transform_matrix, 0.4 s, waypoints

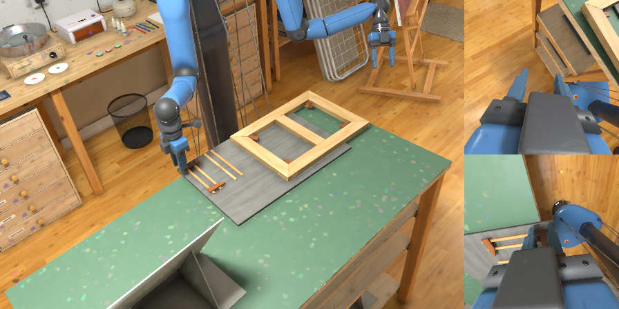R 321 -420 49, 0 0 -100, -100 -6 0, 24. L 419 455 95, 50 -36 -79, -59 -81 0, 55. Base. Camera 1387 -829 1028, -66 38 -65, 58 81 -11
right matrix: 0.057 -0.998 -0.002 0.321 -0.998 -0.057 0.001 -0.420 -0.001 0.002 -1.000 0.049; gripper: 0.024
left matrix: 0.634 -0.591 0.498 0.419 -0.467 -0.807 -0.362 0.455 0.616 -0.004 -0.788 0.095; gripper: 0.055
base: 0.000 0.000 0.000

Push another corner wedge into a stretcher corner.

right matrix: 0.058 -0.998 -0.002 0.322 -0.998 -0.058 0.001 -0.420 -0.001 0.002 -1.000 0.029
left matrix: 0.634 -0.591 0.499 0.419 -0.467 -0.807 -0.362 0.455 0.616 -0.003 -0.788 0.095
